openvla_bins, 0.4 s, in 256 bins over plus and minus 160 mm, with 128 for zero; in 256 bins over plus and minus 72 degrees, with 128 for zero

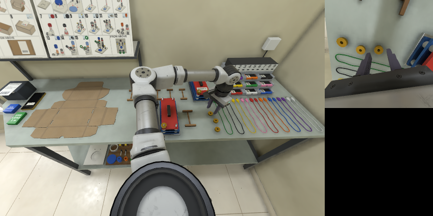R 280 6 680, -1 65 76, -52 -65 55, 40. Base. Head 0 50. Camera 576, 0 -64 -77

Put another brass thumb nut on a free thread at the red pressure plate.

129 138 140 128 128 128 93 128 128 128 128 128
